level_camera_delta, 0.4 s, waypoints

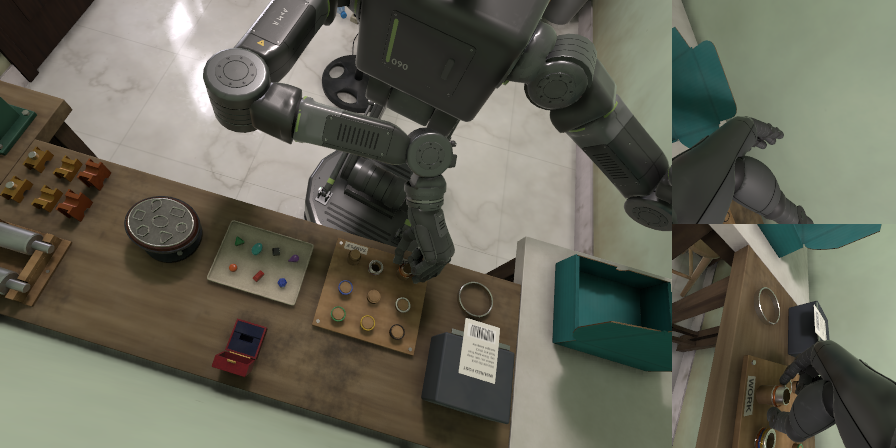R 195 640 183, -36 86 -36, 67 -3 -74, 19, tips 15 23 124, 15 70 126, 6 44 70, -10 41 63, -21 40 56. L 424 307 141, -86 -10 -50, -43 -38 82, 96, tips 15 12 123, 21 -106 124, 4 -106 125, -13 -107 122, -28 -104 102. Camera 685, 9 92 38, 100 -9 0

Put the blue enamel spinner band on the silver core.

R499493499500500500502t500499501i500502500m500500503r500500502l500499503 L500500500
